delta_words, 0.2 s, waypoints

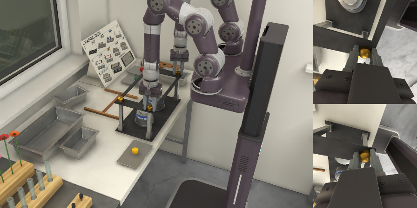R 152 891 1660, 0 100 -1, 100 0 3, 27. L 6 893 1316, 1 100 1, 95 0 -30, 31. Base. Camera 1861, 2 55 83, 100 -4 0

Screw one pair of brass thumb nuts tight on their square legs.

R right 0 tipaway 0 open 11 L right 0 tipaway 0 open 8 B500500500
